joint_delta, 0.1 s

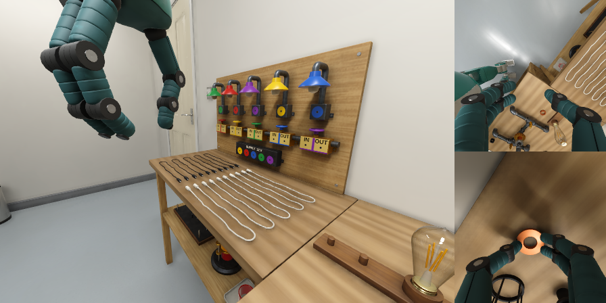R joints 51 83 -78 49 -64 63 -34, 368 -689 24, 0 1 -100, -100 -8 0, 29, tips 0 -22 145, 12 24 146, -12 24 147. L joints 96 65 -62 122 108 -97 -108, 351 151 302, 0 0 -100, 99 -13 0, 46, tips 0 32 145, 12 -31 146, -12 -31 146. Torso joints 486. Base. Head 14 15. Camera 199 23 313, 94 24 -25, 25 -97 0

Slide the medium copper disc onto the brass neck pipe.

R519532503534490519517485t500513495i500490497m500489496 L500501500501500500500501t500501500i500500500m500500500 B500500500
